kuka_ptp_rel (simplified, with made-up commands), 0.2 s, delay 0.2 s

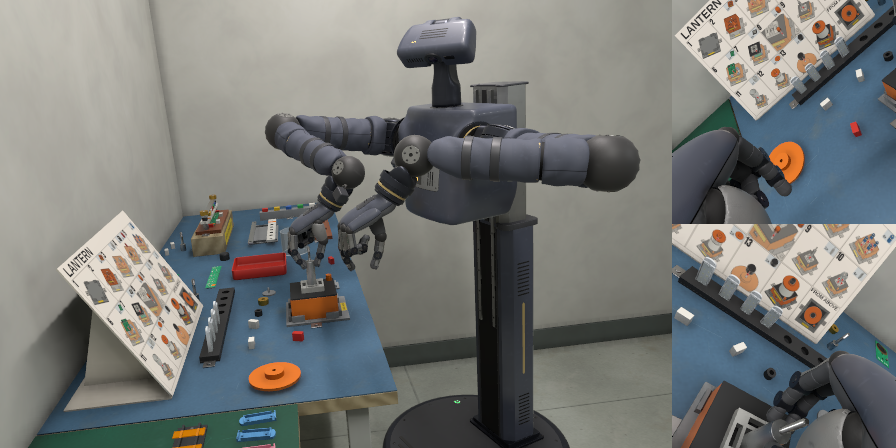R joints 101 5 -103 108 67 -98 128, 458 31 124, 0 0 -100, 90 -43 0, 12, tips 15 32 124, 24 60 125, 6 59 125, -10 43 56, -22 42 51. L joints 120 83 -112 127 84 -59 23, 450 291 191, 1 0 -100, -91 42 -1, 15, tips 15 -26 125, 15 -68 125, 6 -43 74, -10 -40 66, -21 -39 60. Torso joints 638. Base. Camera 904 1241 555, -38 -89 -26, -91 41 -9

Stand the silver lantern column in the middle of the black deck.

R: PTP_REL {A1 1.19, A2 6.29, A3 -1.32, A4 5.88, A5 -6.02, A6 11.75, A7 -15.40}
R: GRIP(17.7)
R: SET_thumb({thumb_x 1.0, thumb_y -3.7, thumb_z 0.2})
R: SET_index({index_x 0.0, index_y 4.6, index_z 0.3})
R: SET_middle({middle_x 0.0, middle_y 4.3, middle_z 0.2})
L: PTP_REL {A1 0.20, A2 -0.02, A3 0.16, A4 0.09, A5 0.16, A6 -0.28, A7 0.09}
L: GRIP(14.3)
SET_torso({t1 -1.4})
